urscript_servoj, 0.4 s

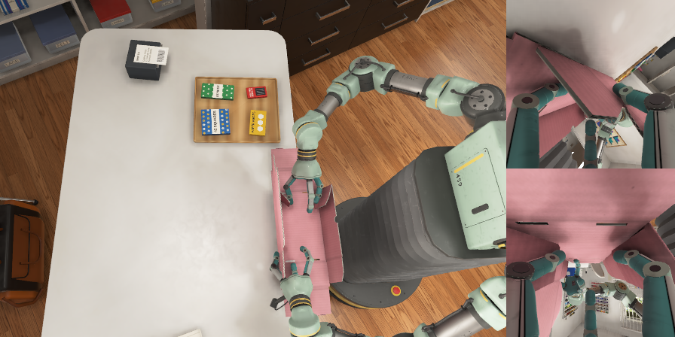R joints 49 43 -67 96 -91 60 43, 465 -67 912, -2 81 -59, -88 27 40, 82, tips 0 -50 147, 41 22 146, -43 25 147. L joints 39 31 -35 76 -108 91 -25, 529 107 911, -1 -85 -53, 97 -14 21, 75, tips 0 46 147, 39 -22 147, -39 -23 147. Torso joints 438. Base. Camera 746 259 2100, -9 -35 -93, -100 5 8
servoj([0.8602, 0.7497, -1.1717, 1.6822, -1.5828, 1.0488, 0.7464]) # right
rq_move(107) # right
set_thumb([0.000, -0.050, 0.147]) # right
set_index([0.041, 0.022, 0.146]) # right
set_middle([-0.043, 0.025, 0.147]) # right
servoj([0.6780, 0.5379, -0.6138, 1.3248, -1.8878, 1.5919, -0.4331]) # left
rq_move(120) # left
set_thumb([0.000, 0.046, 0.147]) # left
set_index([0.039, -0.022, 0.147]) # left
set_middle([-0.039, -0.023, 0.147]) # left
set_torso([0.438])
set_base([0.000, 0.000, 0.0000])

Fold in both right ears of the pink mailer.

servoj([0.8965, 0.7652, -1.1509, 1.5755, -1.5083, 1.1396, 0.6049]) # right
rq_move(105) # right
set_index([0.042, 0.025, 0.146]) # right
set_middle([-0.044, 0.025, 0.147]) # right
servoj([0.6643, 0.5285, -0.6101, 1.2961, -1.8761, 1.5823, -0.4799]) # left
rq_move(88) # left
set_thumb([0.000, 0.043, 0.146]) # left
set_index([0.068, -0.030, 0.144]) # left
set_middle([-0.040, -0.023, 0.146]) # left
set_base([0.000, 0.000, 0.0003])
